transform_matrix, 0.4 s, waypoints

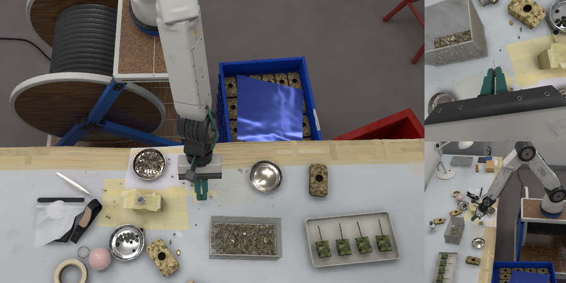R 361 -620 63, 3 -56 -83, -100 0 -4, 5. Camera 363 -889 1136, 3 37 -93, 100 -3 2
matrix: -0.023 -0.999 0.031 0.361 -0.826 0.002 -0.564 -0.620 0.563 -0.039 -0.826 0.063; gripper: 0.005

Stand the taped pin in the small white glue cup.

matrix: -0.501 -0.864 0.040 0.328 -0.750 0.411 -0.519 -0.620 0.432 -0.290 -0.854 0.077; gripper: 0.000
